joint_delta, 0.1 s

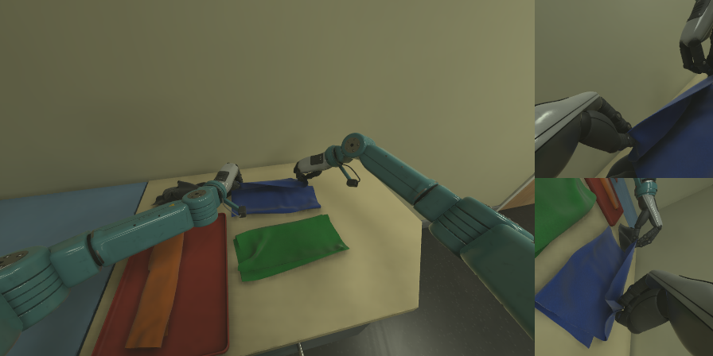R joints 72 34 -52 62 86 -55 -72, 698 -225 861, 44 -3 -90, 24 97 8, 0, tips 13 44 122, 21 55 124, 5 51 123. L joints 74 21 -82 83 -7 -43 84, 690 7 879, 56 -24 -79, -77 20 -61, 0, tips 13 -39 125, 23 -47 124, 5 -49 126. Torso joints 233. Base. Head -9 39. Camera 184 -13 1298, 77 -12 -63, -15 -99 0

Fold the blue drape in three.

R497509494511518481503500t504511496i499491496m500498499 L492512494532501480501500t504477491i496512494m499508496 B500500500 E500500
